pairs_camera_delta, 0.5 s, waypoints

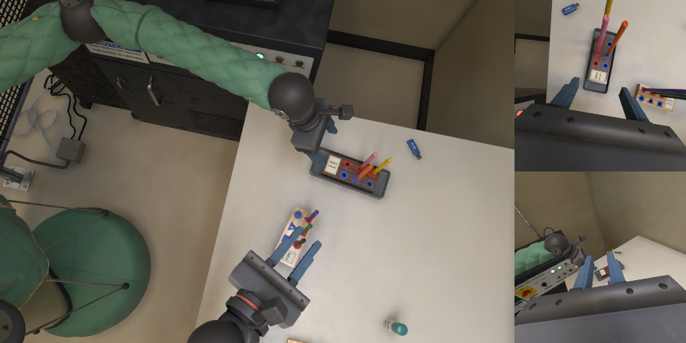R 75 110 625, 62 -65 44, 77 62 -16, 25. L 159 -60 919, 45 39 80, -36 90 -24, 73. Camera 1865, 1 -25 -97

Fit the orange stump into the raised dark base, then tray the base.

R: position x=-1 y=+0 z=+0 rotation rx=+0.3 ry=+0.4 rz=+0.4 | L: position x=-2 y=+0 z=-1 rotation rx=+0.0 ry=+0.2 rz=+0.0
